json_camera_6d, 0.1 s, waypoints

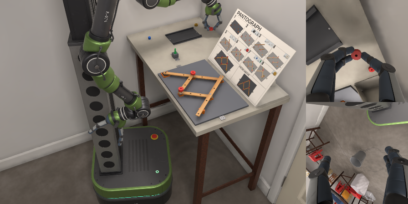R -219 160 1519, -48 73 49, 87 36 33, 126, tips 0 -75 146, 12 74 147, -12 74 147. L 338 -431 1892, 4 72 69, 98 12 -17, 16, tips 0 17 144, 12 -15 147, -12 -17 146. Base. Camera 1869, -4 -73 -69
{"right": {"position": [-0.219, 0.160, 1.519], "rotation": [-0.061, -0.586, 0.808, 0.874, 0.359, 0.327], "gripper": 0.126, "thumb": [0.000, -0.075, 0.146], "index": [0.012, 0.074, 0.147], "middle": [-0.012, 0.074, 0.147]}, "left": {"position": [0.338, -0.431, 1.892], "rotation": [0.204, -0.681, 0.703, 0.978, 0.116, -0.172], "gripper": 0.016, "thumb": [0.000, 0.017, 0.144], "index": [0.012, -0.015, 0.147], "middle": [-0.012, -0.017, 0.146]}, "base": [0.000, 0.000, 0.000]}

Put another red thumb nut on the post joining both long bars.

{"right": {"position": [-0.219, 0.161, 1.519], "rotation": [-0.061, -0.591, 0.804, 0.877, 0.354, 0.326], "gripper": 0.126, "thumb": [0.000, -0.075, 0.146], "index": [0.012, 0.074, 0.147], "middle": [-0.012, 0.074, 0.147]}, "left": {"position": [0.325, -0.421, 1.865], "rotation": [0.199, -0.677, 0.709, 0.979, 0.103, -0.177], "gripper": 0.001, "thumb": [0.000, 0.008, 0.141], "index": [0.012, -0.007, 0.144], "middle": [-0.012, -0.008, 0.144]}, "base": [0.000, 0.000, 0.000]}
